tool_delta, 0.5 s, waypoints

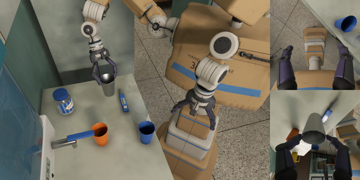R -128 611 647, 25 91 -33, 79 1 62, 64, tips 0 -44 146, 0 37 146. L 215 576 393, 0 100 0, -87 0 50, 126, tips 0 75 146, 0 -74 147. Camera 796, 0 73 68, 100 0 0

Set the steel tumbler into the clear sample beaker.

R361544514474499444485t500510499i500486497 L500500500500500500500
